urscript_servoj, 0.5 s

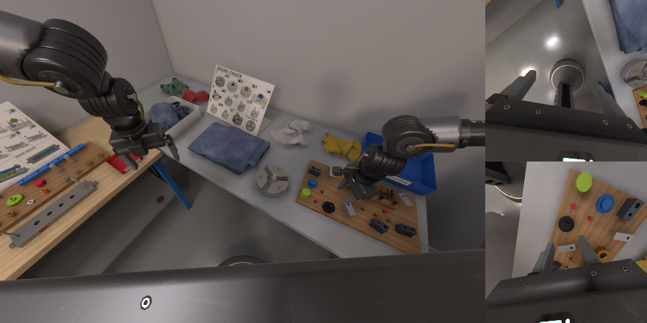R joints 108 61 -133 128 -63 -10 -118, 367 -396 155, 0 0 -100, 100 0 0, 46. L joints 130 32 -127 128 -59 18 -168, 430 240 322, 0 0 -100, 22 -98 1, 110. Torso joints 873. Base. Camera 124 -4 711, 60 -3 -80, -6 -100 0
servoj([1.8784, 1.0573, -2.3257, 2.2426, -1.0964, -0.1683, -2.0578]) # right
rq_move(149) # right
servoj([2.2613, 0.5600, -2.2181, 2.2305, -1.0315, 0.3111, -2.9247]) # left
rq_move(0) # left
set_torso([0.873])
set_base([0.000, 0.000, 0.0000])

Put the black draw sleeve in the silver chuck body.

servoj([1.8174, 1.0634, -2.2848, 2.2246, -1.1009, -0.1933, -2.0727]) # right
servoj([2.2571, 0.5587, -2.2194, 2.2293, -1.0304, 0.3076, -2.9250]) # left
set_torso([0.875])
set_base([0.000, 0.000, -0.0001])
